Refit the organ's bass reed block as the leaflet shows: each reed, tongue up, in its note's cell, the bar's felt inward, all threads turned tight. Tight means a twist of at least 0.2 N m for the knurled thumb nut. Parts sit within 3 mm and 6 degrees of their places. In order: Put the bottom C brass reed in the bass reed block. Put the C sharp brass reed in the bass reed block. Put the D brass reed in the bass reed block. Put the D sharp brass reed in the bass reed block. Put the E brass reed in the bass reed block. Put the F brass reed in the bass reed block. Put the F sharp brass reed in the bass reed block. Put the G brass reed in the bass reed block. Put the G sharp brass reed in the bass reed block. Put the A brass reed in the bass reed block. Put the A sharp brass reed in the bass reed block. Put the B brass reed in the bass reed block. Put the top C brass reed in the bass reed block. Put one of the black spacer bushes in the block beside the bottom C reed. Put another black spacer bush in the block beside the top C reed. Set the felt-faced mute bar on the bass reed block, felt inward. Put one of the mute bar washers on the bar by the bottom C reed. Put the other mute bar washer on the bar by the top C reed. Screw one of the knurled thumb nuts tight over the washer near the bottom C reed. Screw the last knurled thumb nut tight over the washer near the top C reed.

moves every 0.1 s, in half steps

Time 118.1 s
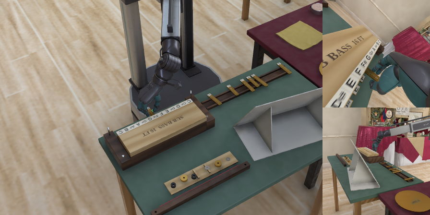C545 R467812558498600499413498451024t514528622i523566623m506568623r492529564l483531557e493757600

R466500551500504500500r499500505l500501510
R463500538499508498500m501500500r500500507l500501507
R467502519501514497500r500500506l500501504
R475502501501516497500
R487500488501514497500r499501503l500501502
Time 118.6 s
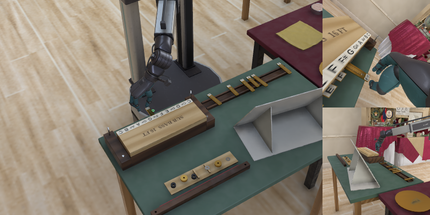C545 R458812566500600499408500461025t515527622i523568623m507568623r492530576l482532567e486756606

R499500481r499501502l500501504
R511500472
R518498468r500501501l501500502
R519498465
R521498464
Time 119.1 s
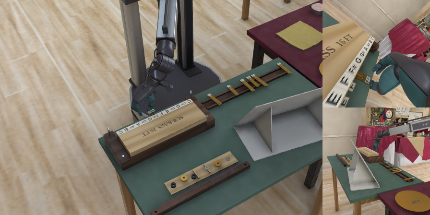C545 R461812559500600499407500462025t515527622i523568623m507568623r491531578l482532570e487756598

R521498466
R515500473
R511500479
R509500484
R507500489
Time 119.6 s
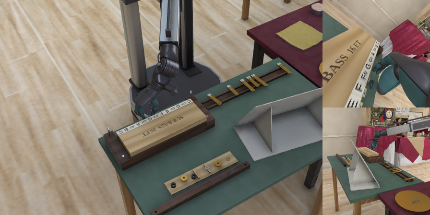C545 R465812553500600499407500462025t515527622i523568623m507568623r491531578l482532570e491756591

hold
hold
hold
R495492510t501501500i500499500m500499500
R490486523t501506499i500498500m500497499r500500498
R488476526t501511497i500495499m499494498r500499496l501500497
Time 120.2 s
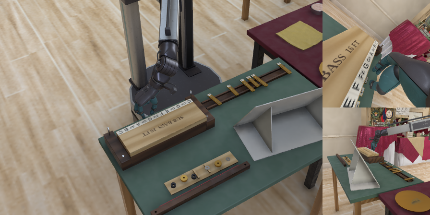C545 R464811554500600499407500462025t515528622i523567623m507568623r491531578l482532570e490755593

R492470524t502516495i499492498m499492497l501499496
R505472524t500499500i500501500m500501500r500500501l500501501
R519480527t499493503i501502501m500503502
R539484534t499490503l500501502
R558486544501498502500m500501501l500500502
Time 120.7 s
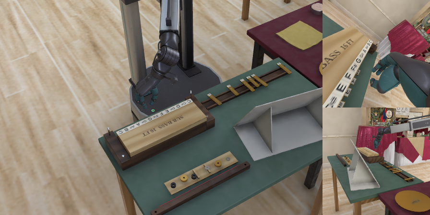C545 R467804563500600499407500462018t515532622i524565623m506565623r491531578l482533570e493749601

R574490553l500500501
R586492557502498499500
R590496558502498499500r500500499
R590498558502498499500
R592500557502498499500
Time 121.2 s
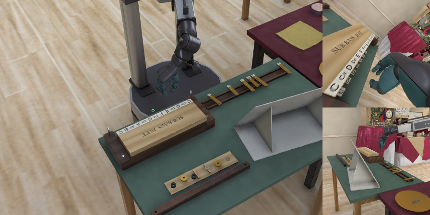C545 R490802578499600499408499460020t515530622i524565623m506565623r491531578l482532570e512747617

R594502556502496499500
R593504554
R593506552501498497500
R594508550501498497500
R595512547502496499500
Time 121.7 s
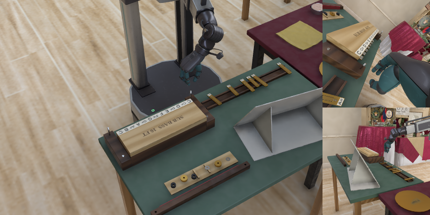C545 R515803593500600499409499458020t515530622i524565623m506565623r491532578l482532570e532747632

R597516547
R599520546502498499500
R598520544501498497500
R598518544501498497500
R598518544502496499500
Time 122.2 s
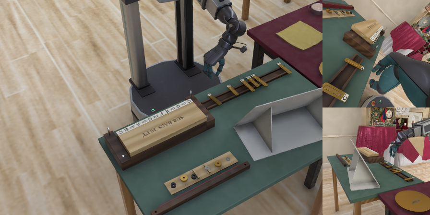C545 R541807607499600499410499456020t515530622i524565623m506565623r491532578l482532570e553751643

R598518544
R597518542
R597516542501496497500
R597516542
R597516542504498499500
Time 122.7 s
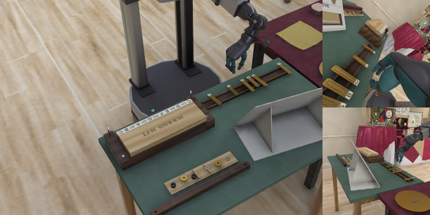C545 R568812619499600499412499453020t515530622i524565623m506565623r491532578l482532570e575755654

R589512537504498499500
R576510531
R553506521
R532504511
R517502504
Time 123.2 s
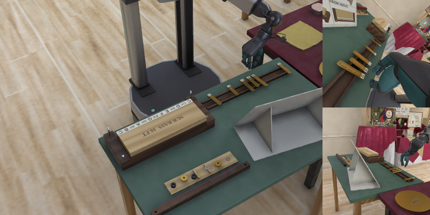C545 R585814627499600500412499453020t515530622i524565623m506565623r491532578l482532570e590757659

R506502500
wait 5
R499500496
hold
hold
hold
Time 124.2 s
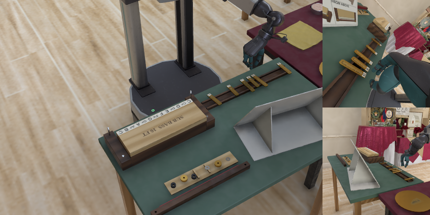C545 R586814627500600500412500453020t515530622i524565623m506565623r491532578l482532570e590757659

R505504485500498500500
R513510467500496500500
R524516446500494500500
R532520432500492500500
R533522430500490500500
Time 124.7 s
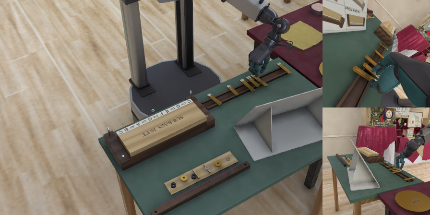C545 R592818615499600501415500448020t515530622i524565623m506565623r491532578l482532570e595760650

R530522437499490498500
R520522456
R509520477497498499500
R497514499498498501500
R488508513
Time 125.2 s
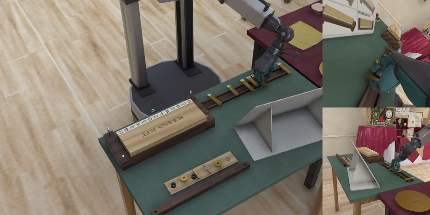C545 R595823608499600500417499444020t515530622i524565623m506565623r491532578l482532570e599765642

R486504520
R484502521
R486502518
R488506513
R494512507
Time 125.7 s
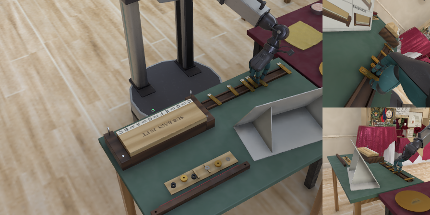C545 R592824613500600499417499444020t515530622i524565623m506565623r491532578l482532570e596766647

R498514501
hold
Ri499501500
R499512498
hold
R498510501
R500506504
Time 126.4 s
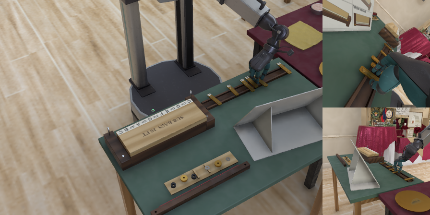C545 R592824613499600498417499444020t515530622i524565623m506565623r491532578l482532570e596767648

R503502507
R501506504
R500506500
R500506500
hold
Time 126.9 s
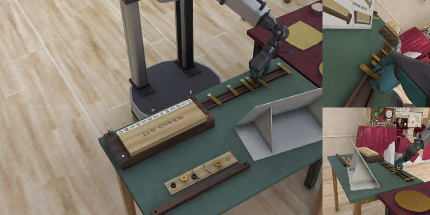C545 R592825614499600500417499444021t515530622i523565623m506565623r491532578l482532570e596768649

R499500498
hold
Rt500501500i500498500m500498500
Rt500505500i500495499m500495500
Ri500494499m500495500
Rt500504500m500495500
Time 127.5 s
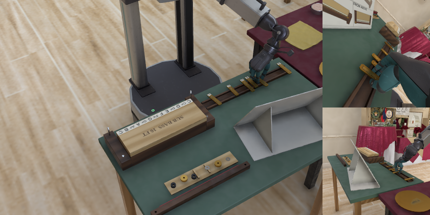C545 R592825614500600500417499444016t515532622i523562623m506562623r491532578l482532570e596767649

Rt501504499i500501500m500498499
Rt501510497i499498500m500496498r500499497l501500498
Rt502515494i499495499m500494497r500499496l502499496
Ri499492498m500493496r500499496
R497498499t501515495i499491498m499491497r500499496l502499496
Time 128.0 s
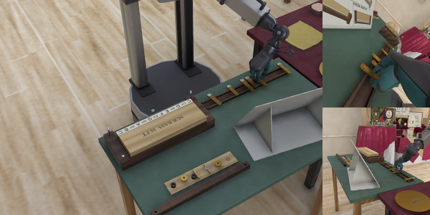C545 R592825614500600500417499444013t516534621i523562623m507562623r492531575l483531566e596767649

R497486499t501514495m499491496r500499496l501499496
R499470498r500499496l501499496
R499460498m500492497r500499496l501499496
R497458497i499493498r500499496l501500496
R486460492r500499496
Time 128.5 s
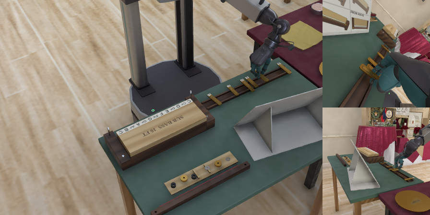C545 R592816614500600500417499444013t515533622i523562623m506561623r492529569l484530560e595761649

R473464487r500499496
R455464478r500500496l500501498
R439462474
R421462468500502500500
R413462462r500500497
